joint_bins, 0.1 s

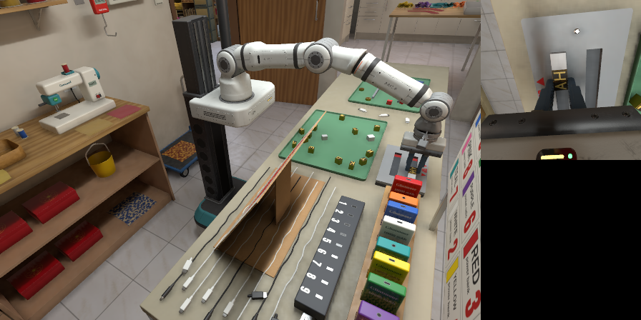R joints 6 76 37 0 67 83, 810 -83 36, 0 0 -100, -100 -1 0, 21. Torso joints 573. Base. Camera 737 -964 642, -47 65 -59, 84 53 -9

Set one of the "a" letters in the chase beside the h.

128 128 128 128 128 128 80 128 128 128 128
